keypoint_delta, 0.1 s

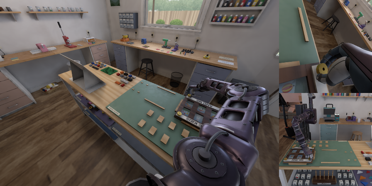R 399 498 552, 0 100 1, -10 -1 99, 21, tips 12 21 104, 20 55 105, 6 55 105, -9 36 47, -18 35 43. Base. Camera 562, 0 65 76, 100 0 0

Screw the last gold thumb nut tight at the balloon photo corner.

R500502501499499514502499484t501511497i498496499m500494498r500500500l500500500 B500500500
